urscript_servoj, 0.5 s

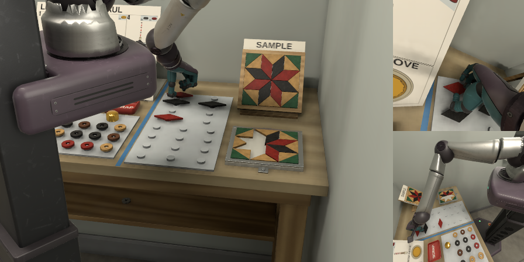R joints -10 91 47 76 49 -44 -77, 549 366 9, 0 0 -100, 96 28 0, 22, tips 17 21 106, 17 73 108, 6 44 74, -10 40 66, -21 39 59. Torso joints 898. Base. Camera -315 -735 608, 57 68 -46, 76 -65 0
servoj([-0.1711, 1.5928, 0.8234, 1.3213, 0.8616, -0.7709, -1.3450])
rq_move(197)
set_thumb([0.017, 0.021, 0.106])
set_index([0.017, 0.073, 0.108])
set_middle([0.006, 0.044, 0.074])
set_ring([-0.010, 0.040, 0.066])
set_little([-0.021, 0.039, 0.059])
set_torso([0.898])
set_base([0.000, 0.000, 0.0000])

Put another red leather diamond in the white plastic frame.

servoj([-0.1740, 1.6027, 0.8191, 1.3135, 0.8514, -0.7678, -1.3379])
rq_move(209)
set_thumb([0.017, 0.026, 0.106])
set_index([0.017, 0.068, 0.108])
set_base([0.000, 0.000, 0.0001])
